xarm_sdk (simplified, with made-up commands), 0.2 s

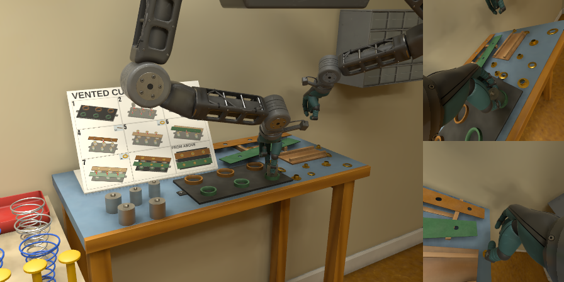R 357 -315 111, 0 -1 -100, 98 -21 1, 21, tips 16 22 106, 17 72 107, 6 43 74, -10 40 66. L 137 -50 42, 0 -2 -100, -94 34 0, 23, tips 15 -27 124, 24 -66 125, 5 -64 125, -10 -43 56. Base. Camera -888 511 500, 89 -32 -31, -34 -94 0
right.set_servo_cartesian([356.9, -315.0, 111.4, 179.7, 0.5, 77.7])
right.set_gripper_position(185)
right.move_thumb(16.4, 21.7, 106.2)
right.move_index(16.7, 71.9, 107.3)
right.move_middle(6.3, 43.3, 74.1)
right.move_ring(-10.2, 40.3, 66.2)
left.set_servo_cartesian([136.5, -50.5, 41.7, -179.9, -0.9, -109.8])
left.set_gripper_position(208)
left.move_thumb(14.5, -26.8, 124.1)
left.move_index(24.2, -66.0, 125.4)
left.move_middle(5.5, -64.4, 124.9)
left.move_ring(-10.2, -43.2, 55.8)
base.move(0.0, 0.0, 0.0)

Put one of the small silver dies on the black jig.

right.set_servo_cartesian([356.9, -315.0, 111.4, 179.7, 0.4, 77.7])
right.set_gripper_position(187)
right.move_thumb(16.4, 21.7, 106.6)
right.move_index(16.5, 71.9, 107.3)
right.move_middle(6.3, 43.3, 74.2)
right.move_ring(-10.2, 40.3, 66.3)
left.set_servo_cartesian([136.5, -49.3, 40.7, -180.1, -0.5, -109.8])
left.set_gripper_position(77)
left.move_thumb(16.6, -39.7, 120.6)
left.move_index(22.7, -58.0, 123.4)
left.move_middle(5.5, -58.9, 122.9)
left.move_ring(-10.2, -43.0, 55.5)
